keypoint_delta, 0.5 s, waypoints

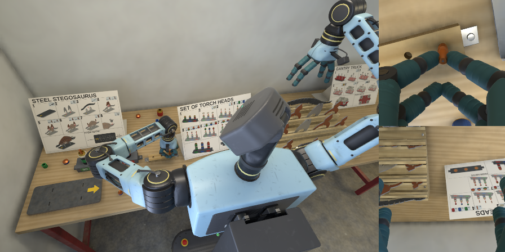R 453 390 614, 0 100 0, -98 0 -21, 112, tips 19 -66 131, 19 66 131, -19 66 131, -19 -66 131. L -66 869 597, 0 100 0, 100 0 -4, 4, tips 19 11 130, 19 -9 130, -19 -6 128, -19 6 128. Base. Camera 922, 3 74 68, 100 -5 0

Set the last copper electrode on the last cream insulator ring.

R500500500500500500500500500 L462409496495499501504499498t500488495i500517492m500511494r500489494 B500500500
